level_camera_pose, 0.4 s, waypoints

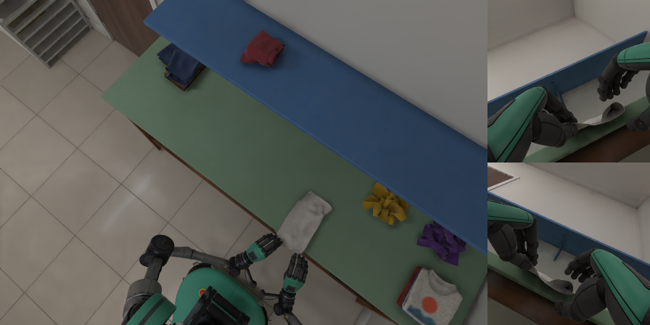R 206 1225 -64, 29 15 95, 4 -99 14, 46, tips 15 17 124, 21 77 125, 4 77 125, -13 78 121, -27 80 109. L 141 1212 -4, 84 15 53, -13 99 -8, 0, tips 15 -38 125, 20 -51 126, 5 -49 126, -13 -47 122, -28 -49 109. Base. Camera 1219, 0 96 27, 100 0 0
R552806234529515595504401514046t500500500i500500500m500500500r500500500l500500500 L535803249584515553487599492000t500500500i500500500m500500500r500500500l500500500 B500500500

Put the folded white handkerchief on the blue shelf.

R554806238529515595504401514046i500499500 L535803248t502481493i500511495m500507497l500499500
